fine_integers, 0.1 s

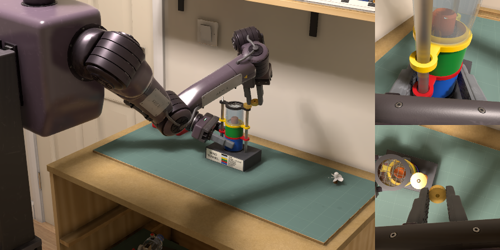R 650 -180 237, 31 5 -95, 40 -91 9, 23. L 657 -100 79, 34 -89 -31, -93 -36 0, 54. Base. Camera -756 -1176 910, 68 61 -40, 67 -74 0
64991,-17999,23676,30122,6460,4995,2332,65682,-9990,7853,17414,-11979,12583,5440,0,0,0

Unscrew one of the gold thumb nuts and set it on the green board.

64518,-22176,22582,30401,2587,6089,1457,65684,-10008,7868,17401,-11977,12584,4455,-5,-5,2
